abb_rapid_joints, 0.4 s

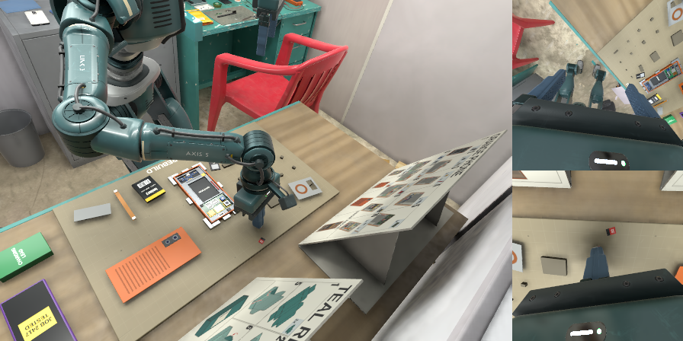R joints 61 61 -66 82 72 -79 39, 518 -426 21, 15 -5 -99, -34 -94 0, 0. L joints 111 6 -86 83 -70 98 -101, 413 -47 274, 0 0 -100, 0 -100 0, 110. Torso joints 405. Base. Camera 543 -834 614, -9 69 -72, 96 25 12
T_ROB_R: MoveAbsJ [61.5,61.4,-66.4,82.4,71.5,-79.4,39.1], vmax, fine, tool0;
T_ROB_R: g_MoveTo 0.0;
T_ROB_L: MoveAbsJ [111.0,5.6,-86.4,82.6,-69.8,97.9,-100.9], vmax, fine, tool0;
T_ROB_L: g_MoveTo 110.0;
Set_torso [405.3];
Set_base [0.0,0.0,0.0];

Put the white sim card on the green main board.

T_ROB_R: MoveAbsJ [61.6,59.0,-66.1,78.7,70.0,-79.5,45.3], vmax, fine, tool0;
T_ROB_R: g_MoveTo 2.8;
T_ROB_L: MoveAbsJ [110.9,5.4,-86.5,82.1,-69.9,98.0,-101.1], vmax, fine, tool0;
